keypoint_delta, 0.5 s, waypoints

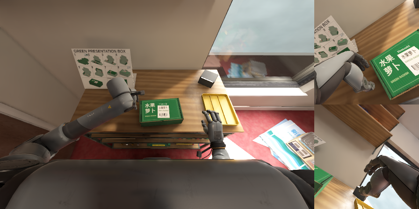R 262 531 245, -4 49 87, 0 -87 49, 47, tips 17 15 124, 26 78 125, 6 79 125, -15 79 121. L -128 529 334, 9 97 -22, 10 -23 -97, 47, tips 17 -15 124, 26 -78 125, 6 -78 125, -15 -79 121. Base. Head 0 58. Camera 1490, 0 85 53, 100 0 0

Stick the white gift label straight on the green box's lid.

R500501500501503498501495502t500500500i500500500m500500500r500500500 L644529445500498496500501505t500500500i500499500m500500500r500500500 B500500500 E501500
